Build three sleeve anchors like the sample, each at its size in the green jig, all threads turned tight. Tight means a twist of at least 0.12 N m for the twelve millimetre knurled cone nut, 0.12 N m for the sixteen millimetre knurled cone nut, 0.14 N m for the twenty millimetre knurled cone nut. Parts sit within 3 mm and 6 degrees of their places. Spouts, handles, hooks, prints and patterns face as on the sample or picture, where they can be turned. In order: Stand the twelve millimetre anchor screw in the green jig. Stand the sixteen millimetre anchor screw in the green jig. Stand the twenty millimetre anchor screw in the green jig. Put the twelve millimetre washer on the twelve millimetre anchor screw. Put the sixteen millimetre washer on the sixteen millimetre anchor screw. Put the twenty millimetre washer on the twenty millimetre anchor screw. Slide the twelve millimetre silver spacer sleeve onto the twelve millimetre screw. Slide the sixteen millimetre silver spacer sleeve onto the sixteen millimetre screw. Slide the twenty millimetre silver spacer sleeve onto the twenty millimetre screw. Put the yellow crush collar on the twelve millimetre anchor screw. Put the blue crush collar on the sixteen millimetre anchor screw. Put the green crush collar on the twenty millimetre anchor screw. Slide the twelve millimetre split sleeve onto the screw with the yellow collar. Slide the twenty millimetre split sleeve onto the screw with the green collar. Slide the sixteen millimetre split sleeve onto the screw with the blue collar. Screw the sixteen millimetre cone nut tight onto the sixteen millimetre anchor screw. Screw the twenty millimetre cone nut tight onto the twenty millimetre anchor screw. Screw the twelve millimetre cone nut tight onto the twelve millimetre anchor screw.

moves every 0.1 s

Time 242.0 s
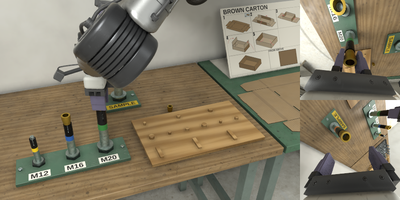C533 R463595515492591459490459410094e543571558 L465624437500600500515500599030e488548364

L500500500500555500500
L500500500500555500500
L500500500500555500500
L500499500500552500510
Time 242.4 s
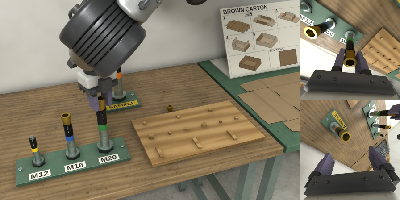C533 R463595515492591459490459410094e543571558 L465624437500600500576500565030e484543365

L500499500500533500500
L500500500
hold
hold
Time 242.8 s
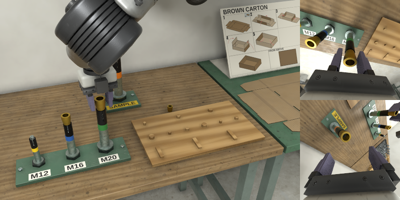C533 R463595515492591459490459410094e543571558 L465624437500600500591500541040e482542365

hold
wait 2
L500499500500479500500
L500498500500457500500
L501498500500449500500
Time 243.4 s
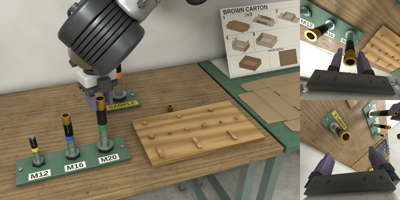C533 R463595515492591459490459410094e543571558 L465624437500600500580500559040e484543365

L500498500500449500500
L499498500500449500500
L500498500500448500500
L500498500500448500500
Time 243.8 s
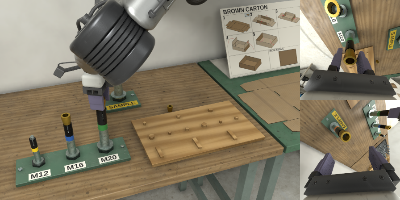C533 R463595515492591459490459410094e543571558 L465623437500600500507500600040e488547364

L500498500500449500500
L500498500500449500500e513512500
L500498500500448500500
L501498500500448500500
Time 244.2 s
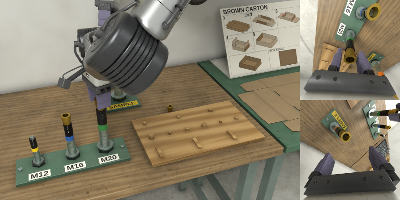C533 R463595515492591459490459410094e543571558 L465622437500600500435500576040e493551364

L500498500500449500500
L500498500500449500500
L500498500500448500500
L500498500500448500500
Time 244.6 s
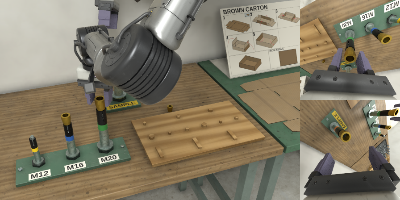C533 R463595515492591459490459410094e543571558 L465621437500600500400500510040e499556364

L500499501500449500500
L500498500500449500500
L500498500500449500500
L500498500500448500500e521519510
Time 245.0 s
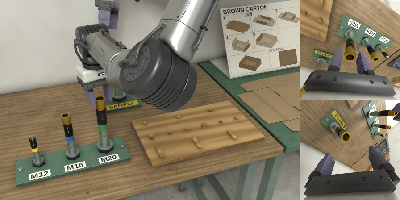C533 R463595515492591459490459410094e543571558 L465620437500600500422500438040e506562366

L500498500500448500500
L501498500500449500500
L500498500500449500500
L500499500500449500500
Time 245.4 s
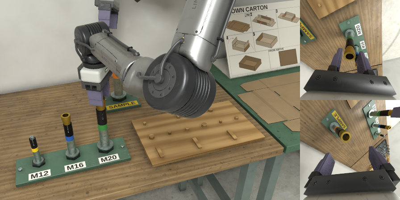C533 R463595515492591459490458410094e543571558 L465619437500600500487500401040e515571372

L500497500500452500500
L500489501499470500500
L502482503499489500500
L511484512
